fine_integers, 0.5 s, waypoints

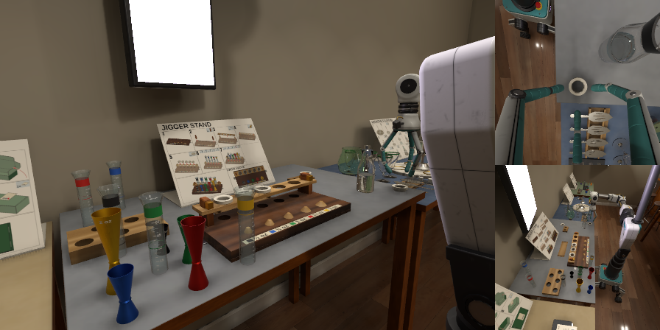R 418 -428 71, 0 0 -100, 94 -34 0, 64, tips 0 -38 199, 33 19 199, -33 19 199. Base. Camera -118 486 308, 86 -46 -21, -48 -88 -3
41769,-42833,7097,-25707,-17979,30,6384,0,-3832,19904,3317,1944,19915,-3315,1899,19922,0,0,0

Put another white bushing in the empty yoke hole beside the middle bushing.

41853,-42229,1753,-25705,-17982,27,6437,0,-3765,19904,3349,1952,19919,-3271,1958,19928,-1,10,0
